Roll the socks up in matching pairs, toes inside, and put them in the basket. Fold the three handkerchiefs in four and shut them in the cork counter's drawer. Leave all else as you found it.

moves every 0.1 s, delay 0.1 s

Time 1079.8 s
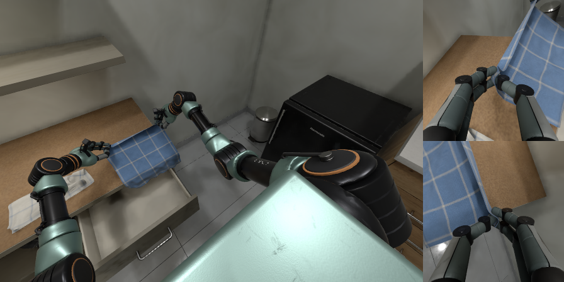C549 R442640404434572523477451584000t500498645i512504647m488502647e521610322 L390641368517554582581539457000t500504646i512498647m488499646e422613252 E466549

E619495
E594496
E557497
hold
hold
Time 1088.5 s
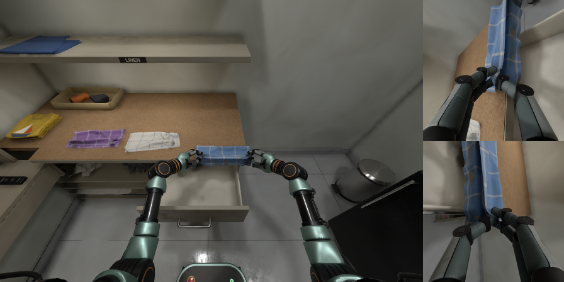C548 R547661371451550572503419559000t500498645i512504647m488502647e574632250 L485661371560546565504580440000t500504646i512499647m488498647e448633253 E500548

R500509494501499499500 L500508494
R500509495501499499500 L500508495501501501500
R500509496501499499500 L500509496501501501500
R500510496 L499510496
R499509497501499499500 L499509497501501501500
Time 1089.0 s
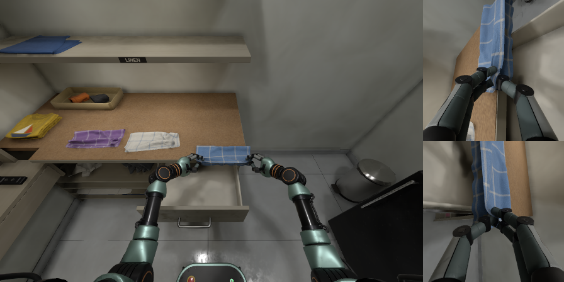C548 R547667369450550571501418558000t500498645i512503647m488502647e574632248 L485666369560546565501581442000t500504646i512499647m488498647e448633251 E500548

R499508497 L499509497
R500504498
R500501498 L500501498
hold
hold
hold
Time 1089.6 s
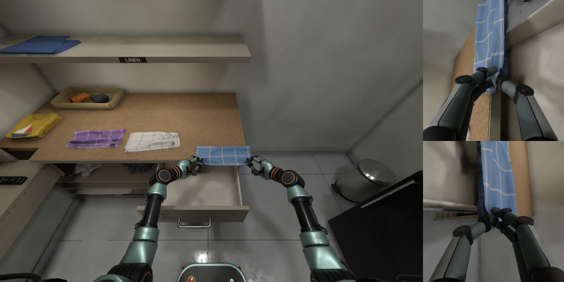C548 R547670368450549571500418557000t500498645i512503647m488502647e573633247 L484670368560546565500582442000t500504646i512499647m488498647e447633251 E500548

R500500500t500522486 L500500499t500474483i500519489
Rt500511492i500491494m500490493 Lt500485490i500509494m500509494
R499500499t500490499i500510499m500510498 L500500499t500507497i500489498m500489499
R499500499t500475501i500522500m500523500 L499501499t500519499i500475500m500480500
R500501499t500474502i500525501m500522500 Lt500527501i500475501m500474501
Rt500478502m500521501 L499501500i500480501m500479501
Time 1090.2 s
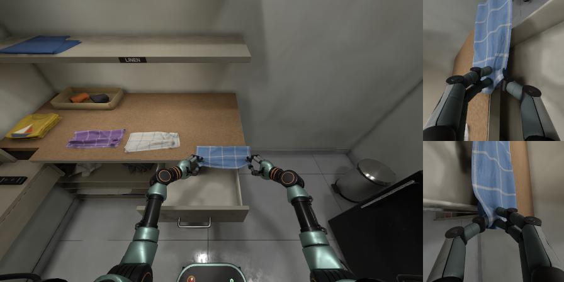C548 R547670368450549571500418557015t500484645i512516646m488514646e573633247 L484670368560546565500582442012t500515644i512485646m488486646e447633251 E500548

R500500499t500491500i500508500m500510500 Lt500510500i500491500m500489500
R500500499t500498500 L500500499t500502500i500497500m500497500
R501501498 L499500498
R502500497 L498501497
R502500496 L496501496
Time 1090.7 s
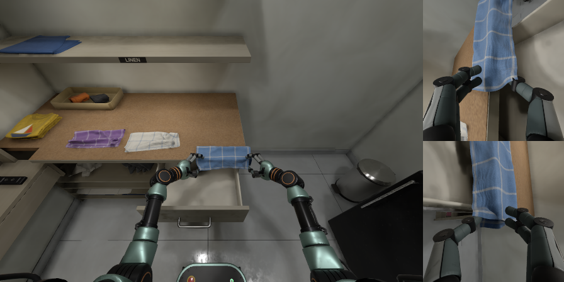C548 R547671368450549571500418557041t500471645i512528646m488528647e573633247 L484671368560546565500582442041t500529645i512472646m488472646e447633251 E500548

R502500497 L496500496
R503500497 L497500497
R503500497 L497500497
R503500497 L497500497
R503500496 L496500497
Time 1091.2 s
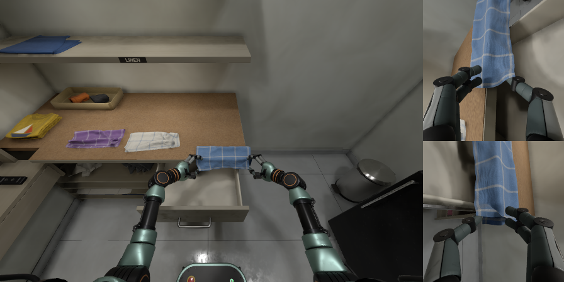C548 R549672367450549571500418557040t500471645i512528646m488528647e575632246 L483672367560546565500582442040t500529645i512472646m488472646e446634250 E500548

R506499494 L494499495
R508498492 L491498492
R510497491 L490497491
R510497492 L490497491
R510498492 L489497491
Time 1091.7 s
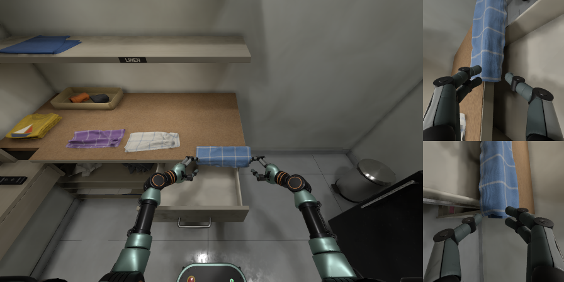C548 R553671364450549571500418557040t500471645i512528646m488528647e578632243 L479671364560546565500582442040t500529645i512472646m488472646e443634247 E500548

R510498491 L489498491
R510497491 L489497492
R509497492 L490498492
R505499495 L494499494
R502499498
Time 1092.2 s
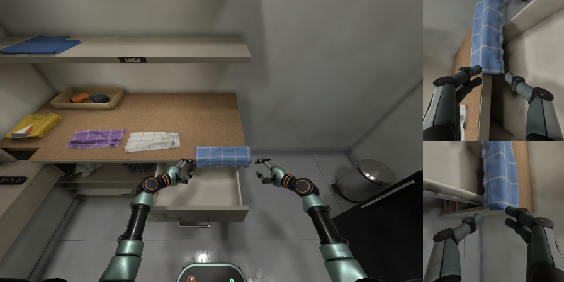C548 R558671360450549571500418557040t500471645i512528646m488528647e584630240 L473671360560546565500582442040t500529645i512472646m488472646e438635243 E500548

R500499499
hold
hold
hold
hold
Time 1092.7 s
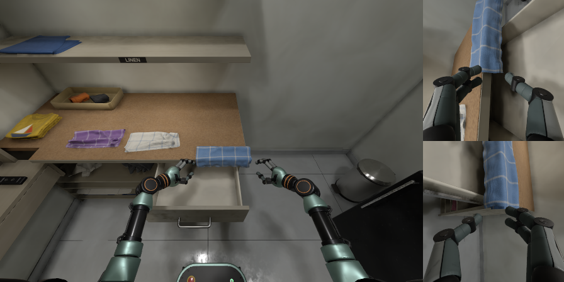C548 R558671360450549571500418557040t500471645i512528646m488528647e585630239 L473671359560546565500582442040t500529645i512472646m488472646e438635242 E500548

R503499500497500504500t500495500i500505500m500505500 L498490501497498501500t500495500i500505500m500505500
R506500502494499509500 L496480503493497502500
R507500503492499511500 L495475504490496503500t500495500i500505500
R507500502492499510500 L496477504490495503500i500501500
R506499502493500510500 L495477503490495503500t500493498i500505499m500505499
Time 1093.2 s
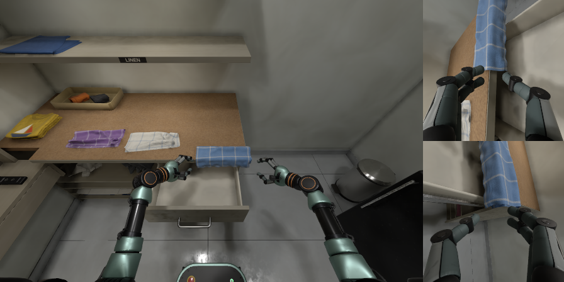C548 R560671360444549567509424564049t500466645i512533646m488533647e587629242 L472664361556555562500575434030t500524645i512476646m488477646e438635244 E500548

R507500502493500510500 L495477504490495503500t500498500i500501500m500501500
R507500502492499511500 L494481510489495503500t500495498i500504499m500504499
R507500502492499511500 L494487517489495503500t500503501i500499501m500499501
R506500502492499510500 L494490521489495503500
R506500502492499510500 L494490520488495503500
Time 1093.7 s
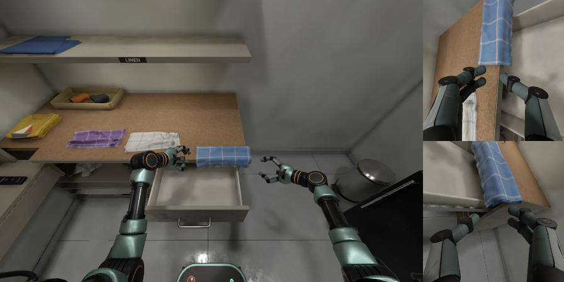C548 R564672362434546559522436574050t500466645i512533646m488533647e591627249 L469655366547569555503561421025t500521645i512479646m488479646e441633255 E500548

R506500502493499510500 L494489519488495503500
R506500502493500510500 L494489519488494503500
R505500501493500509500 L496491516488494503500
R504500501494499507500 L498494512488494504500
R504500501495499507500 L499495510487494504500
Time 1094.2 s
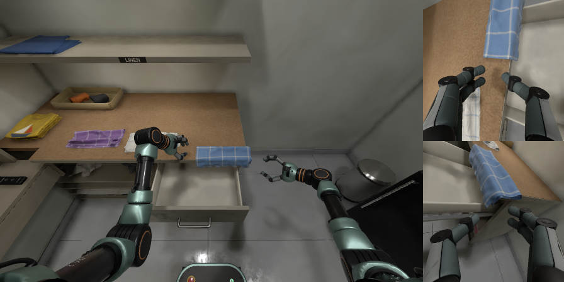C548 R566672363426541553531451582050t500466645i512533646m488533647e592624257 L466651376538582543509543410028t500523645i512478647m488478647e443627273 E500548

R504499501495500507500 L500495509487494503500
R504500501495500506500 L499495509487494503500
R504500500495500506500 L499496509487494504500
R504499501496500506500 L499495510487494504500
R503499500496499506500 L500495509488495503500
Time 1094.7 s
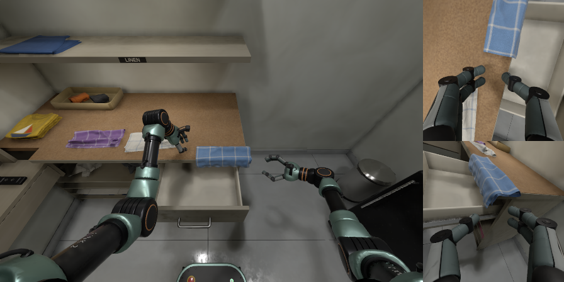C548 R569673363420536549536464586050t500466645i512533646m488533647e592622265 L466649381527593523518519403028t500523645i512478647m488478647e447615291 E500548

R501499500497499504500 L499496505493497502500
L499498501
hold
hold
hold
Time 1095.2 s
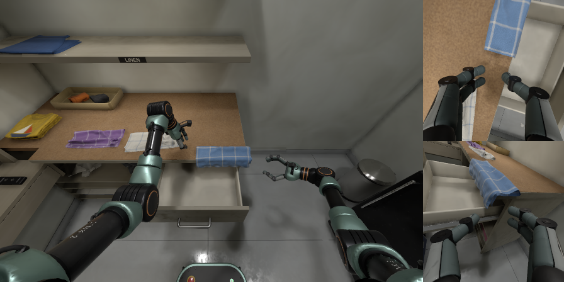C548 R569673363419534547537468587050t500466645i512533646m488533647e592621267 L466648383525595518520513403028t500523645i512478647m488478647e447611295 E500548

hold
L499500499
L498500499
L498499499
hold
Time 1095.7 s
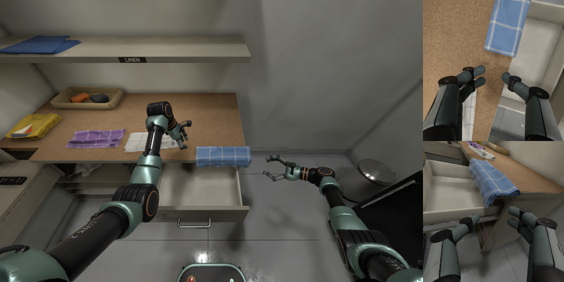C548 R569673364419534547537468587050t500466645i512533646m488533647e592621267 L466649383525595518520513403028t500523645i512478647m488478647e447611294 E500548

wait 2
R498498499
R496498499 B500498499
R494499499 B501497498
R493499499 B501495497
R491499500500499500500 B501494497
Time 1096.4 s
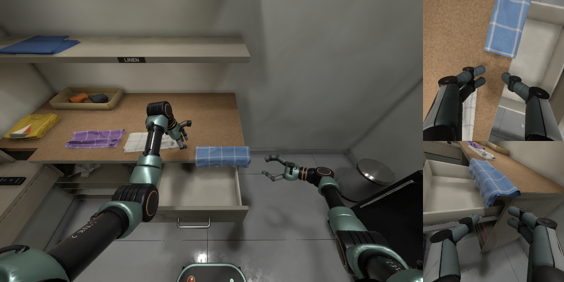C548 R568673364419534547537468587050t500466645i512533646m488533647e591621266 L466649383525595518520513403028t500523645i512478647m488478647e447611295 E500548

R489498500 B502493496
R487498499 B502492496
R485499499500499500500 B502491495
R483499499 B502489495
R482498499501499500500 B503488494
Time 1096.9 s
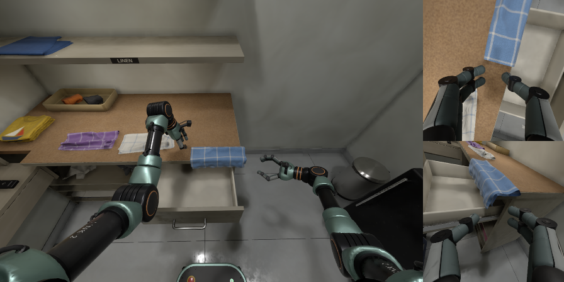C548 R561673364418534546535468588050t500466645i512533646m488533647e589623266 L466649383525595518520513403028t500523645i512478647m488478647e447611294 E500548

R481499499500498500500 B503487493
R479499499500498500500 B503487492
R478499499 B503486492
R477499498500499500500 B503485492
R475498498500498500500 B503484492
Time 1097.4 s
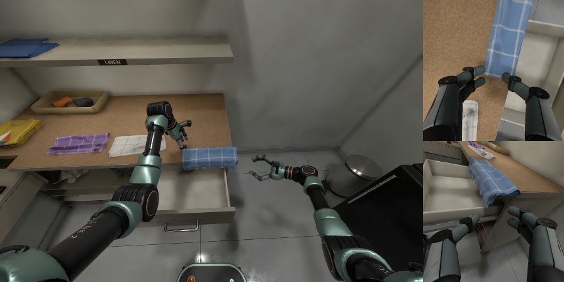C548 R550673364417534544533468589050t500466645i512533646m488533647e583626264 L466649383525595518520513403028t500523645i512478647m488478647e447611294 E500548

R476499499500498500500 B503484492
R474499498500498500500 B504484491
R474499498500498500500 B504483491
R473499498500498500500 B504483491
R474498498500498500500 B503483491
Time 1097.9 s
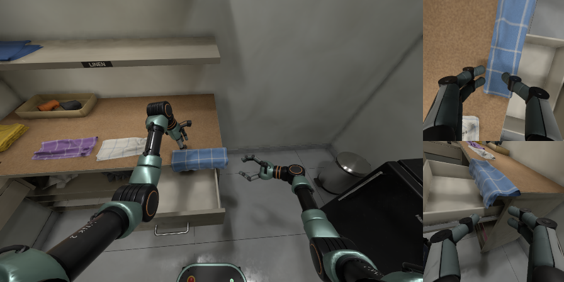C548 R538673363415534541530468590050t500466645i512533646m488533647e576628264 L466649383525595518520513403028t500523645i512478647m488478647e446611294 E500548

R474499497500498500500 B503483491
R473499496500498500500 B504483491
R474498497 B504483491
R475499498500498500500 B504483491
R475499498 B503483491
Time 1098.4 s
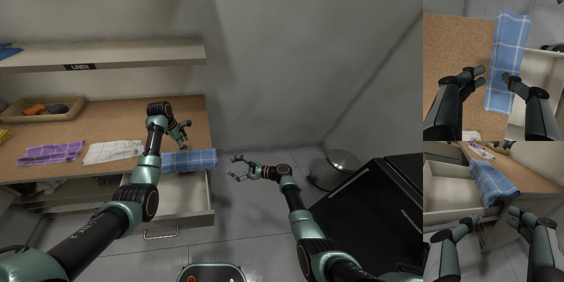C548 R524673362414534538528468591050t500466645i512533646m488533647e568629264 L466649383525595518520513403028t500523645i512478647m488478647e446611294 E500548

R476498497501498500500 B503484491
R477499496 B503485492
R477498496500498500500 B503486492
R479499497 B503487493
R481499498500499500500 B503488493
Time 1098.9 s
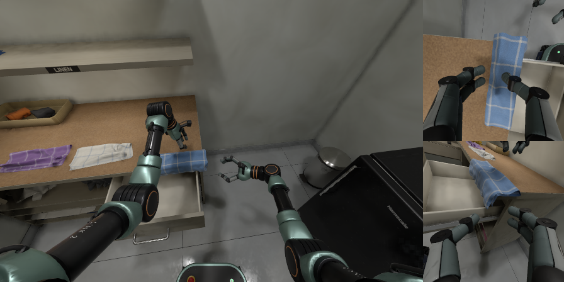C548 R511673361413534535524468591050t500466645i512533646m488533647e560630264 L466649383525595518520513403028t500523645i512478647m488478647e447611294 E500548

R482499497500499500500 B503488494
R484499497500498500500 B503489494
R485499497 B502490495
R487498497 B502491495
R489498497 B501493496
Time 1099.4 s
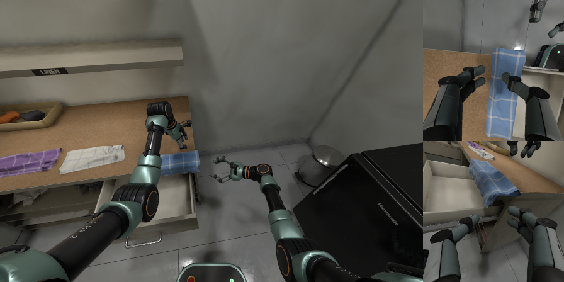C548 R502673360412534534523468592050t500466645i512533646m488533647e555630263 L466649383525595518520513403028t500523645i512478647m488478647e447611294 E500548

R490499497500499500500 B501494497
R492499498 B501495497
R494499499 B501496498
R497499499
hold
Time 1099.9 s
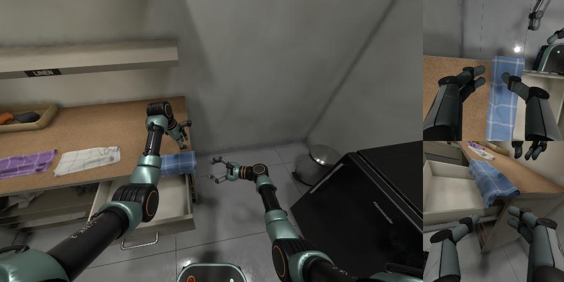C548 R499673360412534533522468592050t500466645i512533646m488533647e553630264 L466649383525595518520513403028t500523645i512478647m488478647e447611294 E500548

hold
hold
hold
hold
hold
R500498499 L500498499
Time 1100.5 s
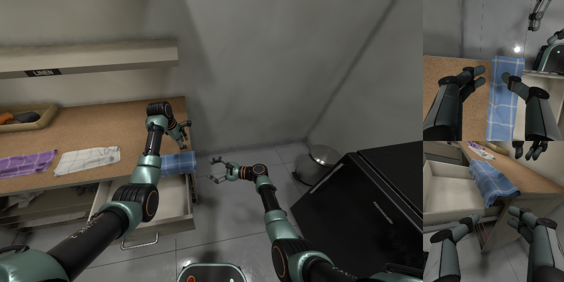C548 R499673359412534533522468592050t500466645i512533646m488533647e553630264 L466649383525595518520513403028t500523645i512478647m488478647e447611294 E500548

Re500506500 Le500504503
Re499512498 Le500507504
R500499499e499515498 Le500510504
Re499516498 Le500510505
R500498499e499518498 L500498499e500512505
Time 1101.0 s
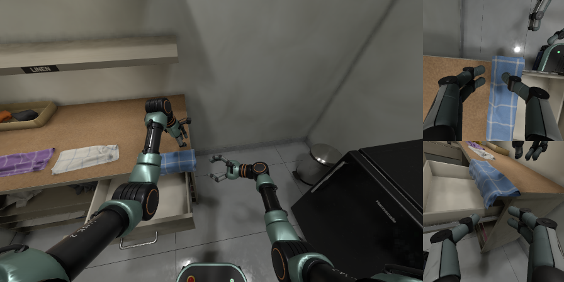C548 R499668360412534533522468592050t500466645i512533646m488533647e552630263 L466644383525595518520513403028t500523645i512478647m488478647e447609295 E500548

Re499520498 Le500513506
Re499521499 Le500513507
Re499521499 Le500513507
Re499521500 Le500513507
Re499521501 Le500513507
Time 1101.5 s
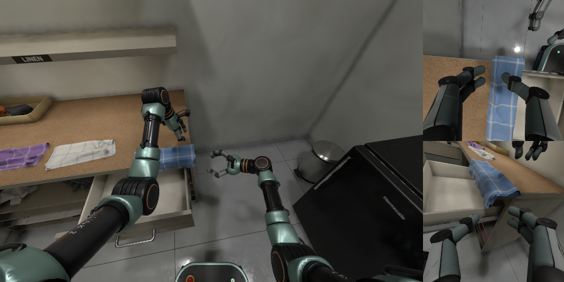C548 R499657360412534533522468592050t500466645i512533646m488533647e552630261 L466633383525595518520513403028t500523645i512478647m488478647e448606298 E500548

R500499499e499521501 Le500513507
Re499520501 Le500512507
R500499499e499517502 Le500510507
Re499514502 Le500508506
Re500511502 L500499499e500506505
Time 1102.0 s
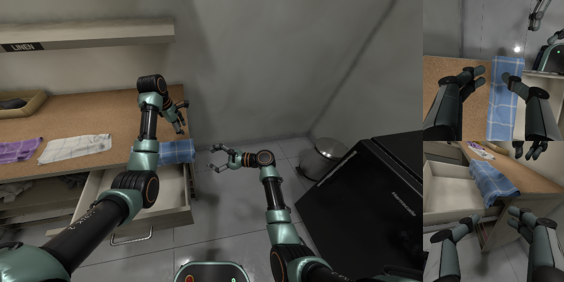C548 R499647359412534533522468592050t500466645i512533646m488533647e551630260 L466623383525595518520513403028t500523645i512478647m488478647e448603301 E500548

Re500508502 Le500505503
R500500499 L500500499
hold
hold
R500499499
hold
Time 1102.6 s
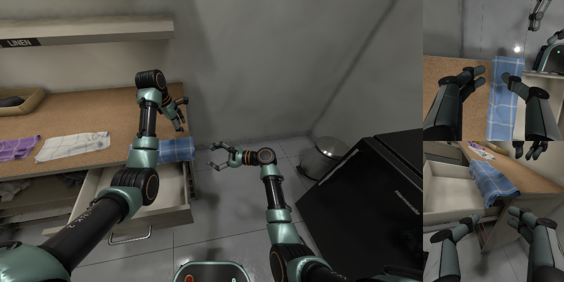C548 R499644359412534533522468592050t500466645i512533646m488533647e551631261 L466620383525595518520513403028t500523645i512478647m488478647e448602302 E500548

hold
E505502
E515506
E522509
E520508
hold
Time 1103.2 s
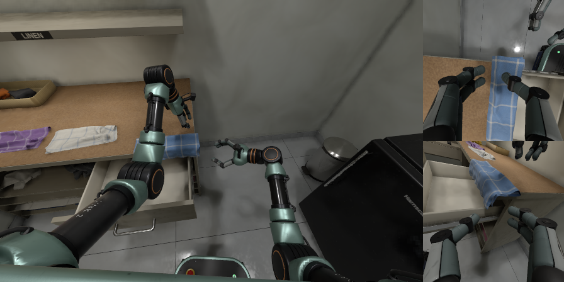C549 R506644360414534538527468591050t500466645i512533646m488533647e552631258 L474620385526595517515513402028t500523645i512478647m488478647e452602305 E503549

hold
hold
hold
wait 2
R499503502496497503500 L502506500498500503500
R499506504492494505500 L504513501496501507500
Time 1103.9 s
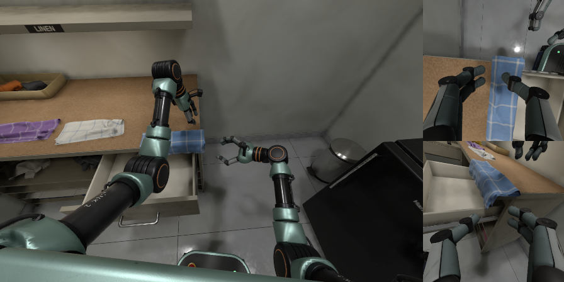C550 R510644359415534540530468590050t500466645i512533646m488533647e553630256 L479620386526595516512513402028t500523645i512478647m488478647e454602307 E505550

R500507506490493506500 L506517502495501508500
R500506505490493506500 L506517502496501508500
R499506505490493506500 L505517501496500508500
R499506505490493506500 L505517501496500508500
R499507504490493506500 L504517501495501508500
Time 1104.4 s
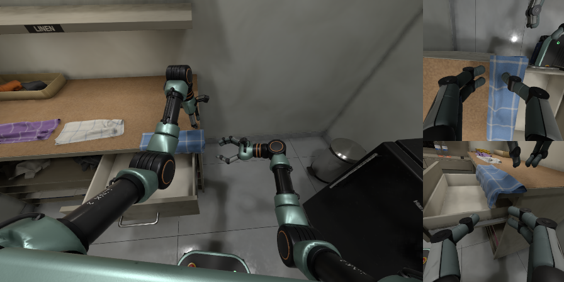C550 R509648362407529523520488597050t500466645i512533646m488533647e558625271 L481629387512599507509506401028t500523645i512478647m488478647e460596308 E505550

R499506504491493506500 L504516501496501508500
R499503503494496504500 L503512500497500505500
R499501501 L501507499
L499503499
R499500498 L499503498
